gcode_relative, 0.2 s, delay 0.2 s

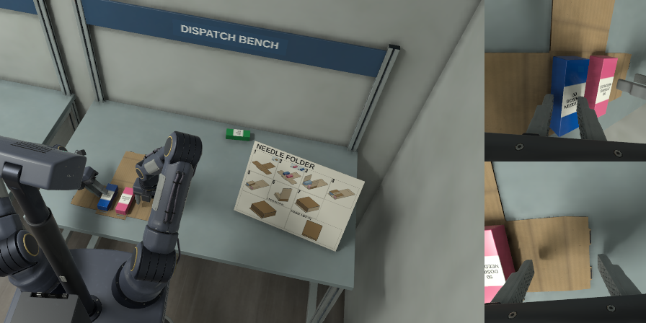R 421 -112 34, 0 6 -100, -16 -99 -6, 80. L 451 80 40, -10 -62 -78, -12 -77 63, 29. Base. Camera -514 -381 1462, 64 -4 -77, 3 -100 8

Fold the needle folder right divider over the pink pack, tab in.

T1 G91 G1 X0.8 Y1.5 Z-14.8 A-0.4 B-0.3 C0.0 S80.3
T2 G91 G1 X-0.4 Y-3.4 Z-7.8
